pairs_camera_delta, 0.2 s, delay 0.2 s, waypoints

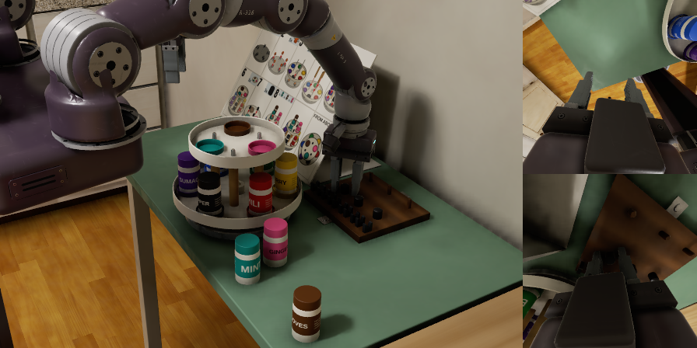R 170 24 1351, -2 88 47, 94 18 -30, 31. L -184 -221 1440, 0 87 49, -8 48 -87, 60. Base. Camera 704, 0 -88 -48

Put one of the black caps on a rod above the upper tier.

R: position x=+0 y=+0 z=+0 rotation rx=+0.1 ry=+0.3 rz=-0.5 grip=-31 | L: position x=+0 y=+0 z=+0 rotation rx=-0.4 ry=+0.2 rz=+0.5 | base forward=+0 left=+0 turn_left=+0.0
